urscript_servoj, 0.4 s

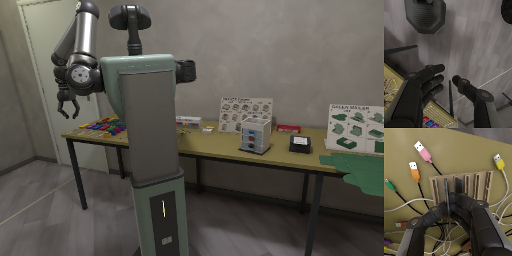R joints 84 19 -125 56 -49 15 77, 656 -210 39, 6 8 -99, 53 84 10, 5, tips 0 -13 145, 23 11 147, 0 10 147, -23 10 147. L joints 152 -16 146 133 30 26 80, 398 332 334, 1 1 -100, -1 100 1, 15, tips 0 17 144, 23 -15 146, 0 -16 146, -23 -15 146. Torso joints 836. Base. Camera -1026 209 659, 87 -37 -32, -41 -91 -4
servoj([1.4610, 0.3369, -2.1814, 0.9780, -0.8528, 0.2661, 1.3476]) # right
rq_move(244) # right
set_thumb([0.000, -0.013, 0.145]) # right
set_index([0.023, 0.011, 0.147]) # right
set_middle([0.000, 0.010, 0.147]) # right
set_ring([-0.023, 0.010, 0.147]) # right
servoj([2.6605, -0.2763, 2.5559, 2.3249, 0.5304, 0.4556, 1.3931]) # left
rq_move(224) # left
set_thumb([0.000, 0.017, 0.144]) # left
set_index([0.023, -0.015, 0.146]) # left
set_middle([0.000, -0.016, 0.146]) # left
set_ring([-0.023, -0.015, 0.146]) # left
set_torso([0.836])
set_base([0.000, 0.000, 0.0000])

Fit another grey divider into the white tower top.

servoj([1.4608, 0.3363, -2.1817, 0.9771, -0.8529, 0.2666, 1.3473]) # right
rq_move(255) # right
set_thumb([0.000, -0.004, 0.142]) # right
set_index([0.023, 0.006, 0.145]) # right
set_middle([0.000, 0.004, 0.145]) # right
set_ring([-0.023, 0.005, 0.145]) # right
rq_move(223) # left
set_thumb([0.000, 0.018, 0.144]) # left
set_ring([-0.023, -0.016, 0.146]) # left
